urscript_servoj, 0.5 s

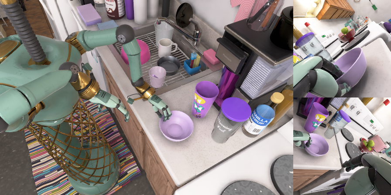R joints 150 31 69 127 101 72 -90, 338 -71 1143, 0 0 -100, 100 0 0, 81, tips 13 -10 103, 18 89 104, 3 90 105. L joints 116 3 9 108 -19 52 2, 488 81 946, 37 -26 -89, -87 24 -43, 0, tips 13 -36 102, 18 -45 104, 4 -47 103. Torso joints 745. Camera 555 -393 1704, -18 59 -79, 96 29 0
servoj([2.6169, 0.5399, 1.2034, 2.2105, 1.7619, 1.2513, -1.5655]) # right
rq_move(0) # right
set_thumb([0.013, -0.010, 0.103]) # right
set_index([0.018, 0.089, 0.104]) # right
set_middle([0.003, 0.090, 0.105]) # right
servoj([2.0319, 0.0574, 0.1530, 1.8924, -0.3341, 0.9142, 0.0365]) # left
rq_move(255) # left
set_thumb([0.013, -0.036, 0.102]) # left
set_index([0.018, -0.045, 0.104]) # left
set_middle([0.004, -0.047, 0.103]) # left
set_torso([0.745])

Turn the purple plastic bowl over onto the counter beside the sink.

rq_move(236) # left
set_thumb([0.013, -0.031, 0.103]) # left
set_index([0.018, -0.050, 0.105]) # left
set_middle([0.004, -0.052, 0.104]) # left
